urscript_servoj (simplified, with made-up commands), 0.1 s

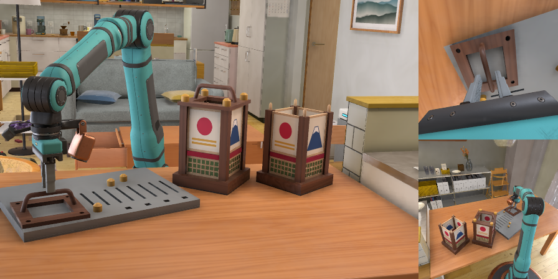R joints 42 12 97 0 70 -135, 585 -472 94, 0 0 -100, -100 -4 0, 30. Camera 1846 -696 519, -86 45 -24, 46 89 3
servoj([0.7342, 0.2130, 1.6982, 0.0039, 1.2276, -2.3500])
rq_move(185)

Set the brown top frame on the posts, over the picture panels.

servoj([0.7343, 0.2217, 1.7245, 0.0045, 1.1915, -2.3505])
